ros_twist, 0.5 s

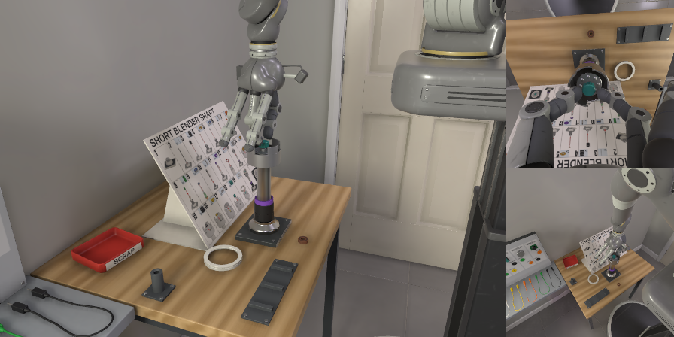R 442 31 1046, 0 0 -100, 13 99 0, 25, tips 0 -25 176, 30 124 158, 0 23 178, -30 125 157. Base. Camera 142 885 1326, 33 -86 -38, -94 -35 -1

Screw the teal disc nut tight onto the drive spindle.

twist: {linear: {x: -0.003, y: 0.001, z: 0.001}, angular: {x: 0.00, y: 0.00, z: 1.92}}
gripper: {position: 0.024}
thumb: {thumb_x: 0.000, thumb_y: 0.000, thumb_z: 0.000}
index: {index_x: 0.000, index_y: 0.000, index_z: 0.000}
middle: {middle_x: 0.000, middle_y: 0.000, middle_z: 0.000}
ring: {ring_x: 0.000, ring_y: 0.000, ring_z: 0.000}
cmd_vel: {linear: {x: 0.000, y: 0.000}, angular: {z: 0.000}}
